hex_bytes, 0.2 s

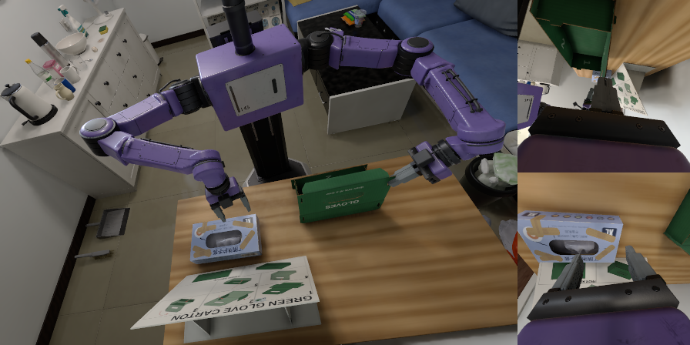R -211 666 302, 10 97 -21, 94 -2 33, 76. L 263 629 338, -76 64 -11, 12 -3 -99, 1. Base. Camera 818, -16 82 54, 98 20 0

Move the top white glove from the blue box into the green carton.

7AF6598F184A84595E30A800800800800800800FEE800800800
